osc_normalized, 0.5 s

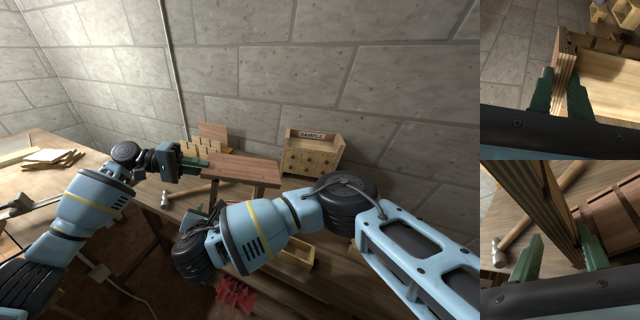R 545 70 901, 89 0 -46, -18 -92 -34, 44. L 565 66 1058, -15 -98 -13, 2 13 -99, 18. Base. Head -4 35. Camera 201 -7 1332, 82 -6 -57, -7 -100 0

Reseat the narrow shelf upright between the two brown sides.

[0.010, 0.006, -0.039, -0.138, 0.055, 0.047, 0.21, 0.000, 0.000, 0.000, 0.000, 0.000, 0.000, 1.00, 0.000, 0.000, 0.000, 0.000, 0.000]
